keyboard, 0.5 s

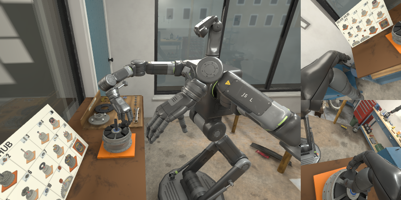R -131 473 732, 1 100 0, 74 0 -67, 24, tips 15 26 124, 24 65 125, 6 65 125, -10 42 56, -22 42 51. L 53 316 426, 0 100 1, 97 0 23, 96, tips 15 12 123, 21 -106 124, 4 -106 125, -13 -107 122, -28 -104 102. Base. Camera 617, 0 43 90, 100 0 0

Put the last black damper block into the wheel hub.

R> f8 s1 q1 x15 middle 0 -1 -1 L> s1
